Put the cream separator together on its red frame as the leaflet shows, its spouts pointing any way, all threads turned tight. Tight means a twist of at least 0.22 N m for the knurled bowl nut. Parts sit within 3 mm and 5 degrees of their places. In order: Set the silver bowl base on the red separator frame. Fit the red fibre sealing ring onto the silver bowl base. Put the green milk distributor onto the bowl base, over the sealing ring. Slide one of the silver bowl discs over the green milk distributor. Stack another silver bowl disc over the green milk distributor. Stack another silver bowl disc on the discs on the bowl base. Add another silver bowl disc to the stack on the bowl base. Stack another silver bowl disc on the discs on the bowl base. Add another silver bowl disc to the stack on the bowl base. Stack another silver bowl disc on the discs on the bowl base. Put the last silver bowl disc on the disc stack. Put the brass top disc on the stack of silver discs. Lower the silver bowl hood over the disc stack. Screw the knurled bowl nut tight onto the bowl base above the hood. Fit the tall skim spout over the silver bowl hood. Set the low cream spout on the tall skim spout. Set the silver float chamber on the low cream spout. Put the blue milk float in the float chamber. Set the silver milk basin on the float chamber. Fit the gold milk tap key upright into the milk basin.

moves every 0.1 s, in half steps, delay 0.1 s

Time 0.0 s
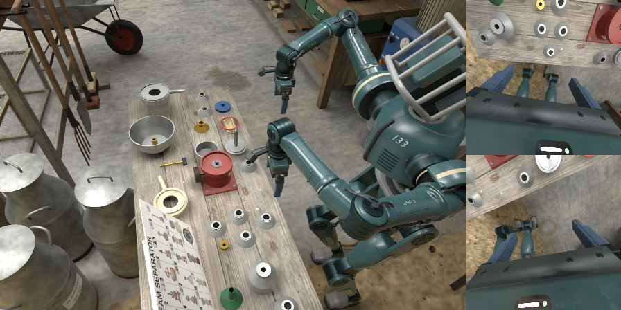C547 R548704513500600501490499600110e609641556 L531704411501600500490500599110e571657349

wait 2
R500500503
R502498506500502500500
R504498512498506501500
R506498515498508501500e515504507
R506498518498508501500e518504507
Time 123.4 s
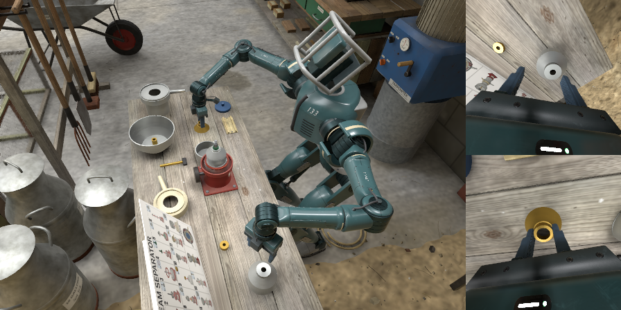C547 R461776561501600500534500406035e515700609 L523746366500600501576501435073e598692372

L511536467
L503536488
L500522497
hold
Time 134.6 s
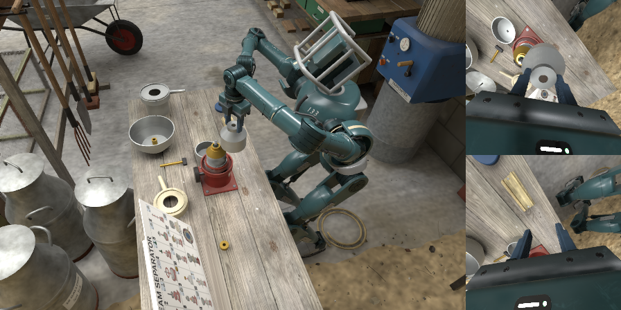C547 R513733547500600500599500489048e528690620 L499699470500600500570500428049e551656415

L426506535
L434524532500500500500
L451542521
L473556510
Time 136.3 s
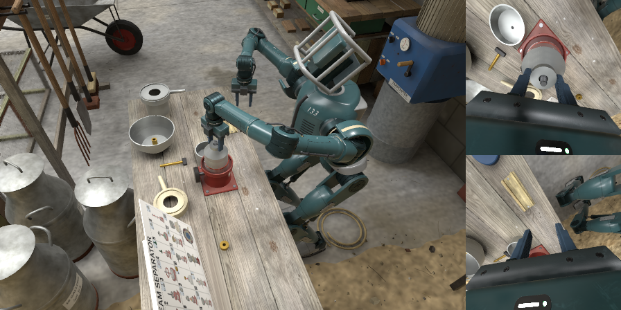C547 R513734547500600500599500489048e528690620 L483731477500600500569500428049e536672424

hold
hold
hold
hold
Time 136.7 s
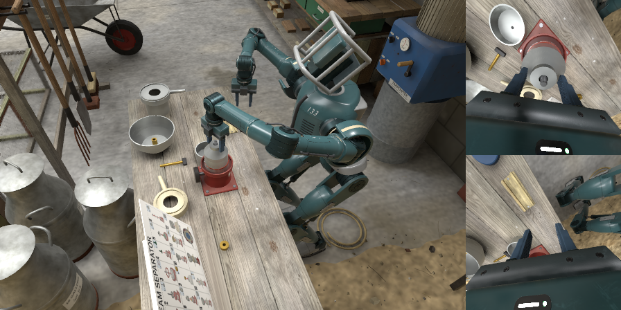C547 R513734547500600500599500489048e528690620 L483732477500600500569500428062e536672424

hold
L500482500
L500462497500500500497
L503444483500498500500
L505440464500492500500e523470483
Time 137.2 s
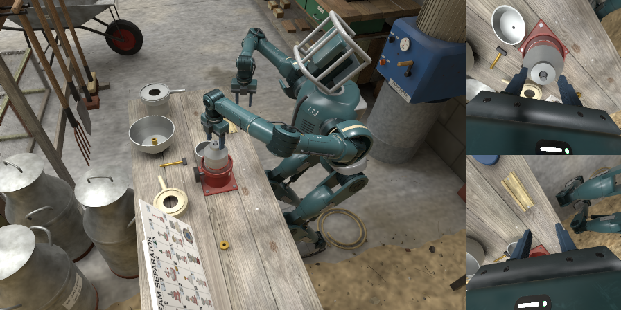C547 R513734547500600500599500489048e528690620 L483727476500600500569500428059e536670424

L508460430502484499500e531478457
L510484403502478499500
L510500386500474500500
L510506383500474500500
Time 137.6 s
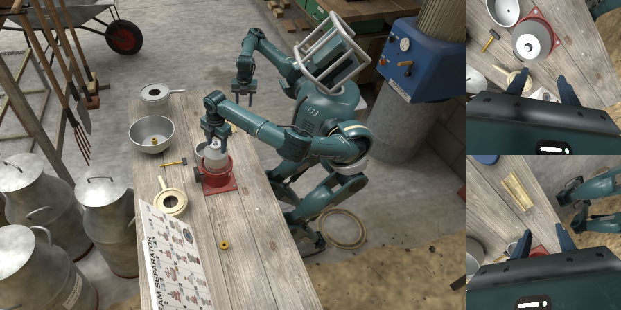C547 R513734547500600500599500489048e528690620 L485720457500600501580500440059e545667411

L512518384500474500500
L511532387499474498500
L510550393499476498500
L509564401500478500500
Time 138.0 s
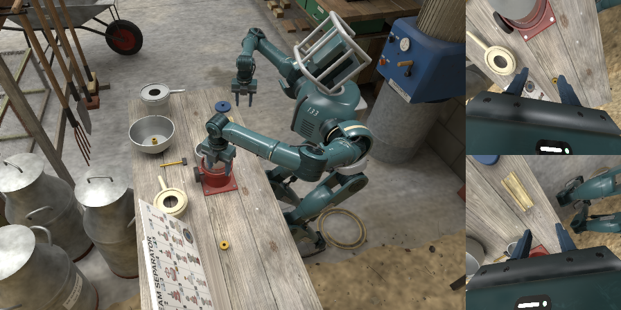C547 R513734547500600500599500489048e528690620 L488726432501600501590500456059e554671397

L509576411500480500500
L508584417500482500500e524534462
L508588420500482500500
L506588421498482501500
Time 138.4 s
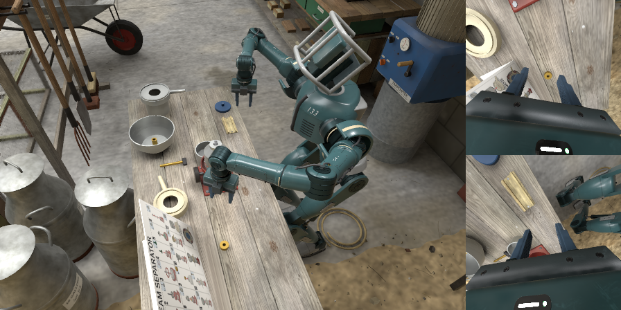C547 R513733547500600500599500489048e528690620 L489741416501600501594500467059e559677390

L506588421498482501500
L506588424500482500500
L506584434500486500500
L505576449500490500500
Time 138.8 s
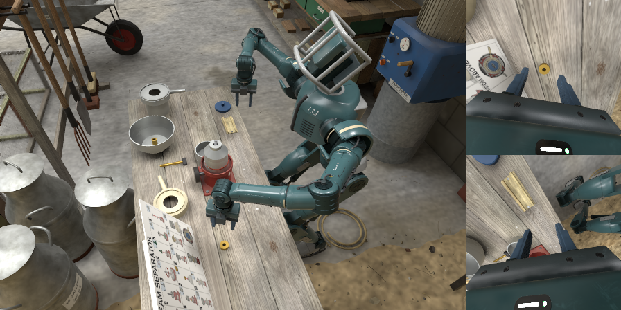C547 R513734547500600500599500489048e528690620 L491761400500600501598500480059e562686384

L501558472498494501500
L500540490
L500520500
L500506500500500500500
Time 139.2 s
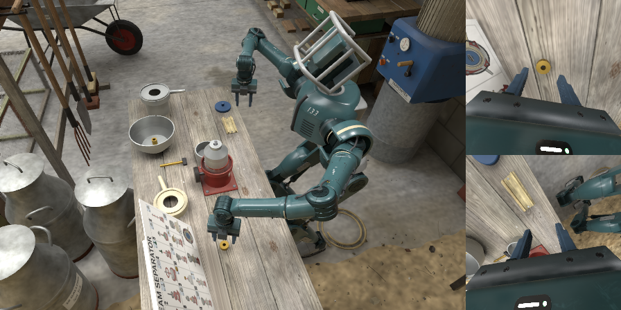C547 R513734547500600500599500489048e528690620 L492772394500600500599500484059e562692383

hold
hold
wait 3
L498516501
L500532503500500500490
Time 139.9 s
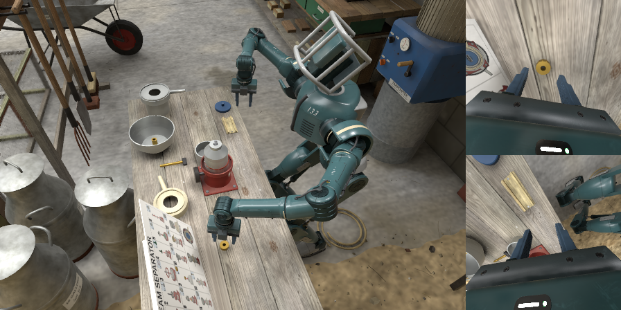C547 R513734547500600500599500489048e528690620 L492772394500600500599500484059e562693383

L500544503e489512506
L498544501
L498536501
L500526500
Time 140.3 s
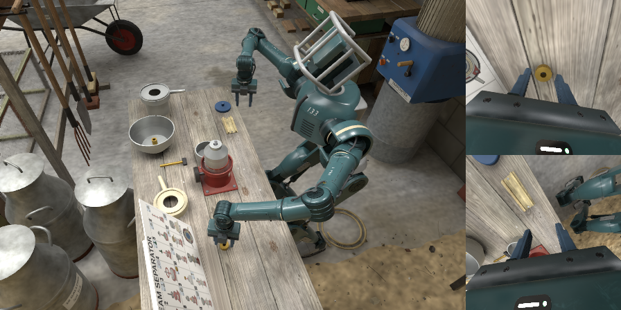C547 R513734547500600500599500489048e528690620 L492780395500600500599500484049e560696384

L500512500
hold
hold
L500500500500500500474
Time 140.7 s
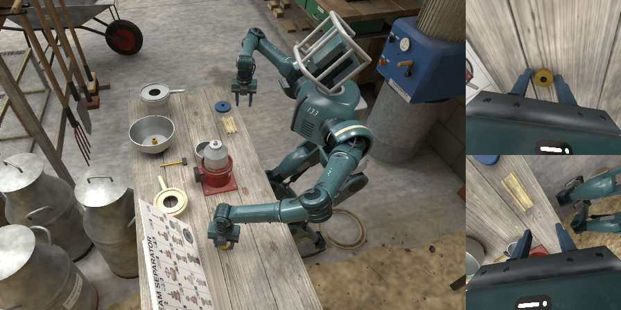C547 R513734547500600500599500489048e528690620 L492784395500600500599500484049e559697384

hold
hold
hold
hold
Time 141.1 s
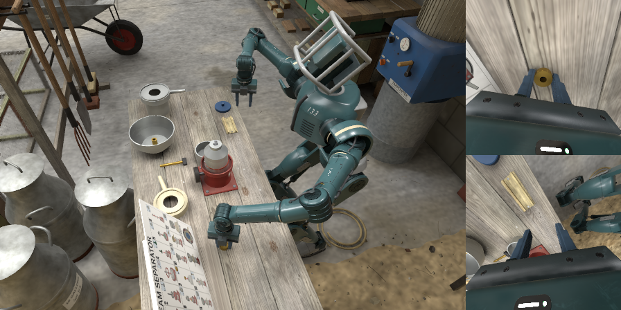C547 R513734547500600500599500489048e528690620 L492784395500600500599500484033e559697384

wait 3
L500480500
L501458504
L499440528500498500500
L498432554
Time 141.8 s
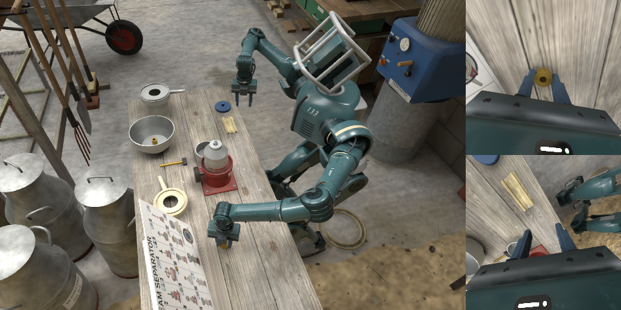C547 R513734547500600500599500489048e528690620 L492779395500600500599500484033e560695384

L494426579500496500500
L495424594500496500500
L495424601500496500500e475454531
L493426602500494500500e472454536
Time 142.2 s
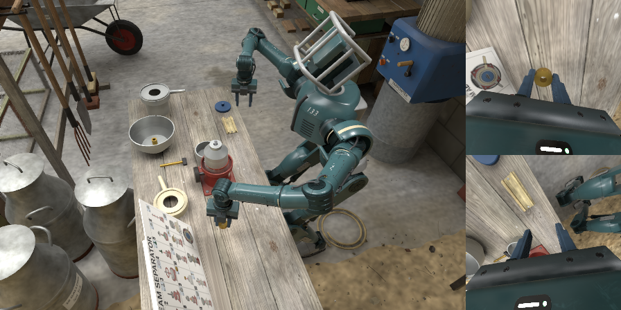C547 R513734547500600500599500489048e528690620 L490764411500600500599500486033e558688386

L495426601e470458540
L495426601502496499500e470458544
L493424602502496499500e471456551
L493424602500494500500
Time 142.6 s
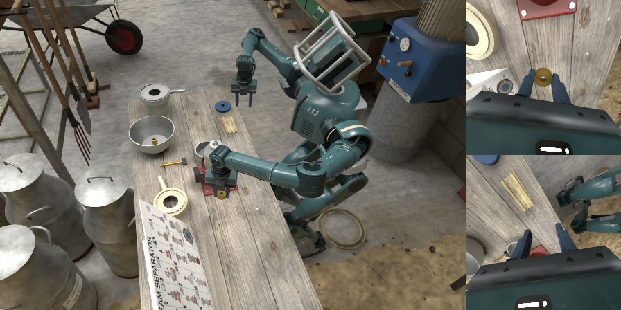C547 R513734547500600500599500489048e528690620 L489746435500600500600500490033e551675398

L493424602
L495426601501496502500
L495426601503494500500
L495426601
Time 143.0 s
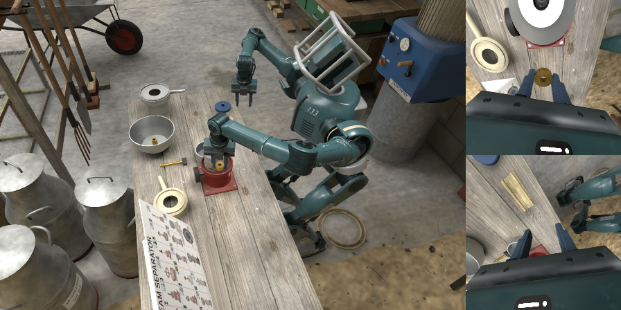C547 R513734547500600500599500489048e528690620 L487732454500600500600500493033e546669408

L495430594500496500500
L496438585500496500500
L495458568500496500500
L497478550
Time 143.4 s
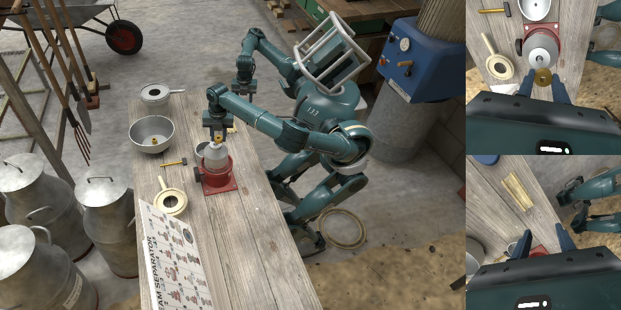C547 R513734547500600500599500489048e528690620 L486716476500600500600500497033e540662426

L497506527
L498524511
L498522501
L500508500
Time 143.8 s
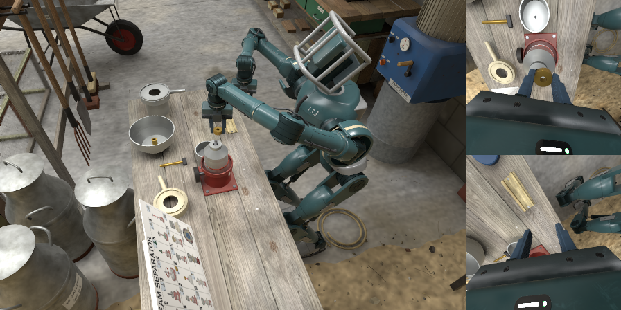C547 R513734547500600500599500489048e528690620 L485717482500600500600500498033e539663429

hold
hold
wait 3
L493506488
L488512477
